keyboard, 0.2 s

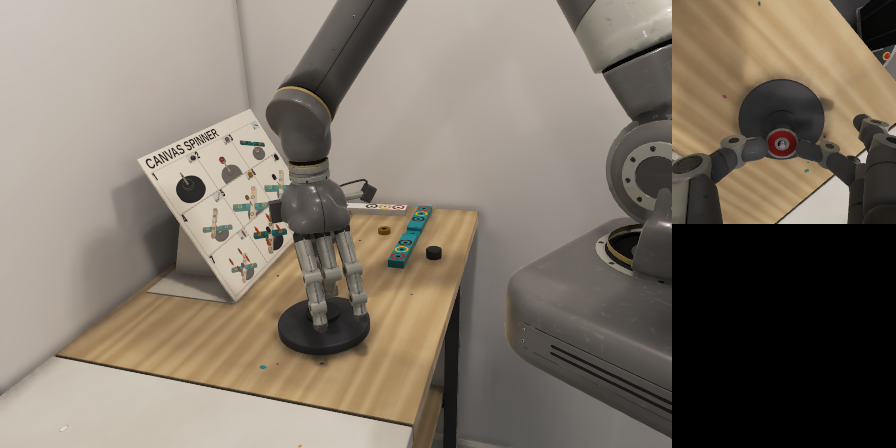R -51 426 769, 2 100 -2, 32 -3 -95, 30, tips 0 -30 158, 30 95 176, 0 24 160, -30 95 176. Base. Camera 508, -2 39 92, 100 6 0

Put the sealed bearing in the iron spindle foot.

> f10 x14
